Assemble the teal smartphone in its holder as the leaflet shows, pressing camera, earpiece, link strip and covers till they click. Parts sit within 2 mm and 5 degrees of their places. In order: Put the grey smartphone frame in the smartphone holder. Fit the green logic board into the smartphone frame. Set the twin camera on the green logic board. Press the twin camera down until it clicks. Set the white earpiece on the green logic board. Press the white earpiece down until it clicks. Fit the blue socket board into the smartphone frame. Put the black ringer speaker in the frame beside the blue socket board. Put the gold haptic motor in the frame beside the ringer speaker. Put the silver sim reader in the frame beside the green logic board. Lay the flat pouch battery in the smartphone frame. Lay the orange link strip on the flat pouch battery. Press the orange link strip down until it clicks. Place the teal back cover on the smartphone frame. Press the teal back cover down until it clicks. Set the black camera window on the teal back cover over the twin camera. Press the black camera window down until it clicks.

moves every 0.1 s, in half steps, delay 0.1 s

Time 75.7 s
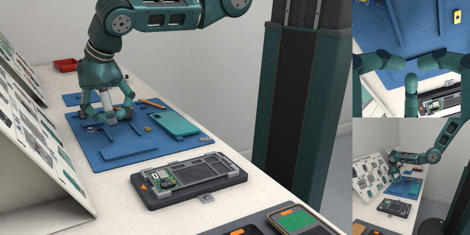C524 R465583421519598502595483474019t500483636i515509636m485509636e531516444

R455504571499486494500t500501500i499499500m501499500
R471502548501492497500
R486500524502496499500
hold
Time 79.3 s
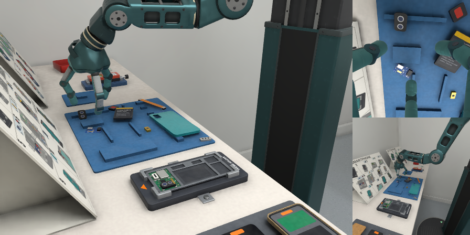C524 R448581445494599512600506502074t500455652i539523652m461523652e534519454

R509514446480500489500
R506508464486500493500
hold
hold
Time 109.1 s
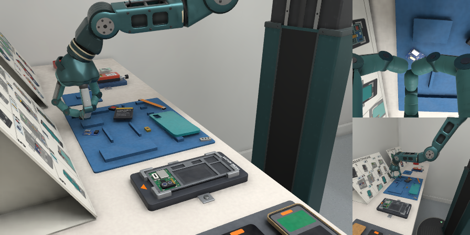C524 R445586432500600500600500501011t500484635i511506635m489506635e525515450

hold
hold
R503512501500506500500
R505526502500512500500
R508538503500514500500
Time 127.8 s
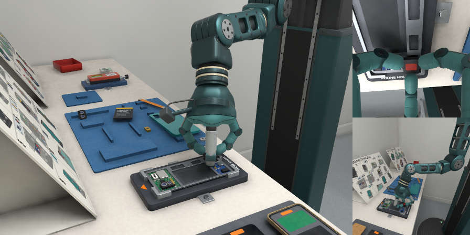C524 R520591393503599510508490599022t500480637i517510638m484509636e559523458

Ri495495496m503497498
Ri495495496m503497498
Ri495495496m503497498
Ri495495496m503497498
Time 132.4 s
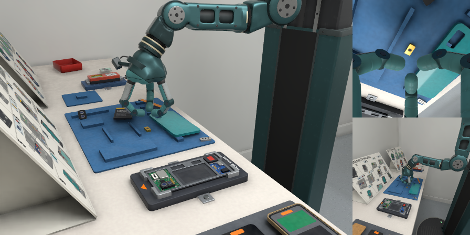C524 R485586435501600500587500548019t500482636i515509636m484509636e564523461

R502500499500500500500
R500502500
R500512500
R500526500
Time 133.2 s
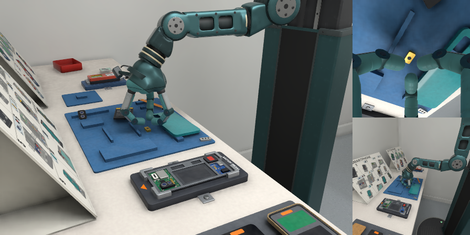C524 R485593435501600500588499548019t500482636i515509636m484509636e563523460

R500512500t500505500i496498500m504498500
Rt500505500
Rt500504500i496498500m504498500
R502502499t500499500i499499499m501500499
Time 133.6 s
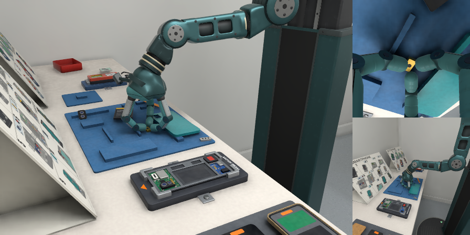C524 R485596435500600500588500548013t500486636i513508637m487508637e562523460

Rt500501498i496498497m504498497
R500504500t500502498i495497496m505497496
Rm504498497
R500502500
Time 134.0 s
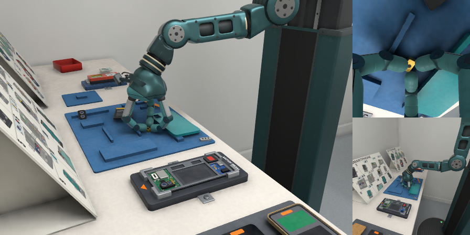C524 R485596435500600500588500548013t500486636i513507637m487508636e562523460

hold
hold
R500490500
R503476497500494500500
R514460476498470501500
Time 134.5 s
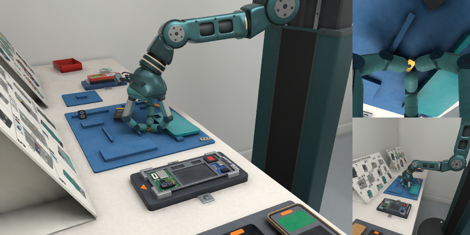C524 R485595435500600500588500548013t500486636i513507637m487508636e563523460

R529454452496444500500
R543464430494426501500
R550484421492416501500
R550496416491412504500
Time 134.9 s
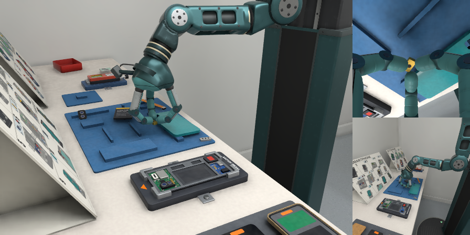C524 R492587425500600497562502579013t500486636i513507637m487508636e565523461

R548500417489412505500
R550500416490412507500
R552502415490412507500
R553504413492412508500
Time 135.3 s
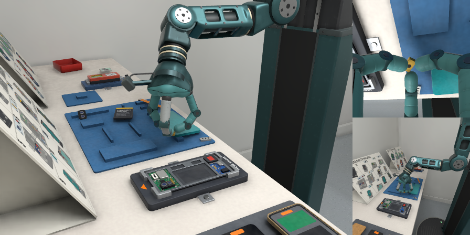C524 R501587410499600492512508599013t500486636i513507637m487508636e562523461

R553508413492420508500
R542516431494444505500
R525522458495470502500
R510518483
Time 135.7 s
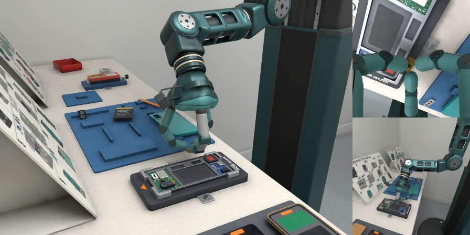C524 R511589393499599487459512591013t500486636i513507637m487508636e556523457

hold
R500500500500500500500
hold
hold
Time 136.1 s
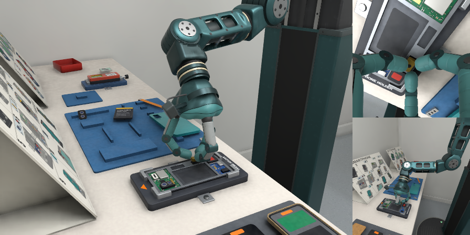C524 R512591391499599486455512588013t500486636i513507637m487508636e555523456

R500504500
R500506500
R500508500
R500506500
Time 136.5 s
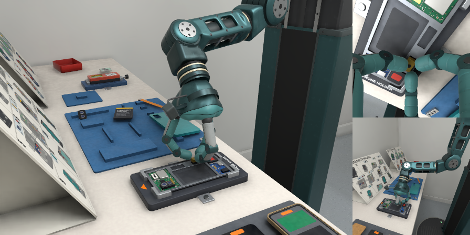C524 R512591391499599486455512588013t500486636i513507637m487508636e555523455

R501504502
hold
R502502504
R502502504503500501500
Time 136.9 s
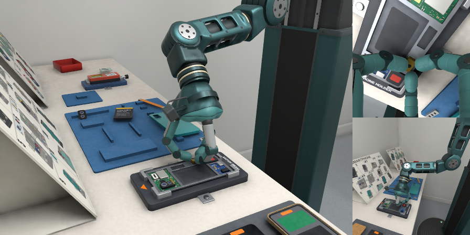C524 R512592391499599486455512588013t500486636i513507637m487508636e555523455

R500502500518500501500
R500502496530500500500t500501499i496498497m503498498
R499502494524500500500i499499499m501499499
Rt500499500i501500500m499500500
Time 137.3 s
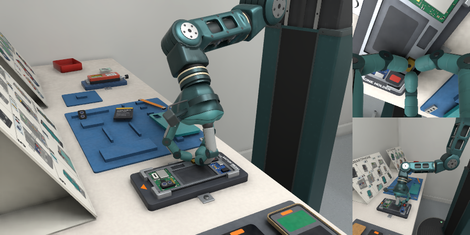C524 R512593392499600499455500589013t500486636i513507637m487508636e552522452

Ri501501500m499501500
Rt500497500i502501500m498501500
Rt500497500i502501500
hold
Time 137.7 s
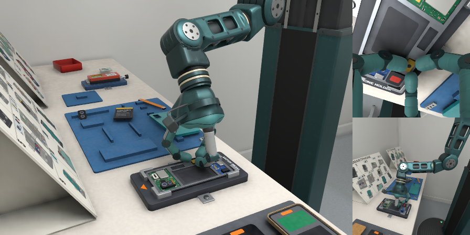C524 R512593392499600501455499589016t500484636i514508637m485508636e552522452

hold
R500498500
R500494500
R501488502
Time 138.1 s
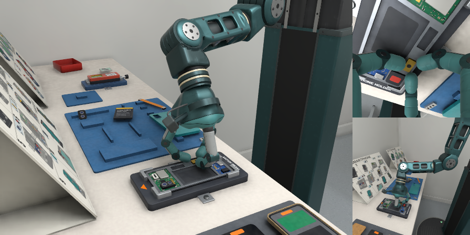C524 R512593391499600501455499589018t500482636i515509637m485509636e552522452

R501478502
R500470500
R499468498
R500472500
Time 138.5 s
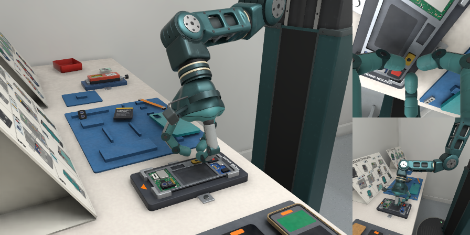C524 R512588392499600501455499589019t500482636i515509637m485509636e553522452

R500482500
hold
hold
hold
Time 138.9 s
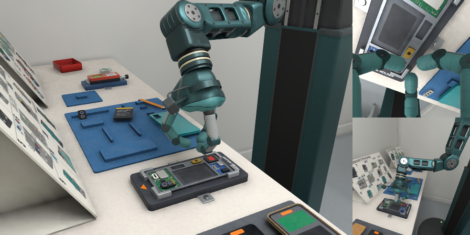C524 R512585392499600501455499589019t500482636i515509637m485509636e553522452

R503502516501496497500
R507502536499492498500
R515504568500482500500
R521504591500472500500
R523504606500466500500
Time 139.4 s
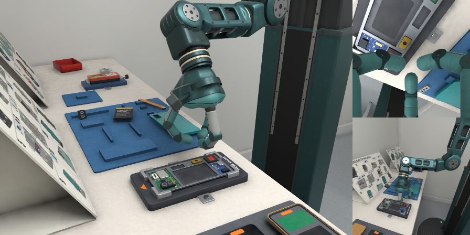C524 R514585401499600501447499585019t500482636i515509637m485509636e558523458

R521506602500468500500
R516506580502476499500
R510504552502484499500
R505502526
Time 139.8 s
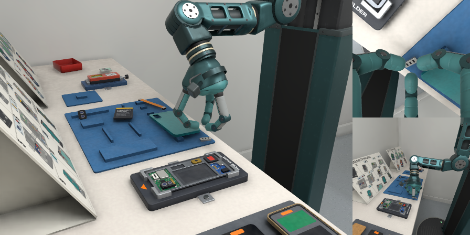C524 R518586418500600500432500573019t500482636i515509637m485509636e565523462

hold
R500500500502500499500
hold
R500502500
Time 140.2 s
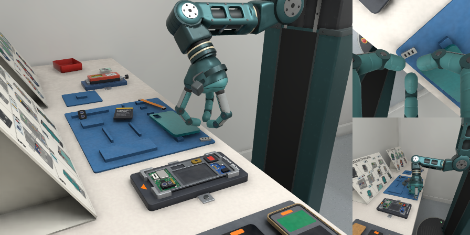C524 R519586422500600500430500571019t500482636i515509637m485509636e566523462

R498512501
R498524501
R498538501
R498542501
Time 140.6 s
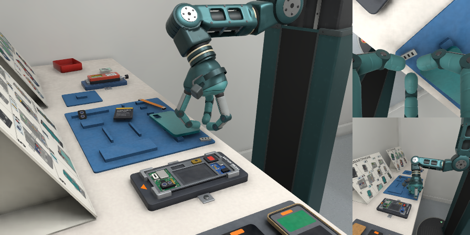C524 R519590422500600501430500571019t500482636i515509637m485509636e565523462

R500536500
R501524502
hold
R500502500
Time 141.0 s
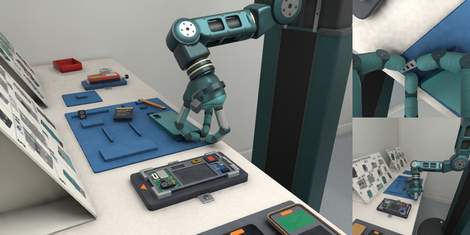C524 R518596422500600501430500571019t500482636i515509637m485509636e564523461

hold
Rt500505500i496497500m504498500
hold
Ri496497500m504498500
Rt500499500m501500500
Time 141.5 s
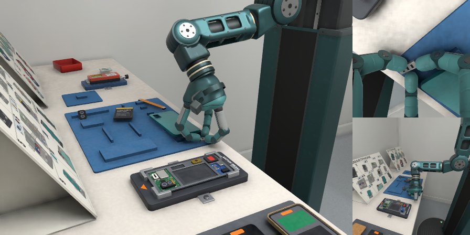C524 R518596422500600501430500571012t500486636i512507637m487508637e564523461

Rt500501499i498499498m503498498
Rt500503498i497498497m505497496
Ri497498497
R500502500
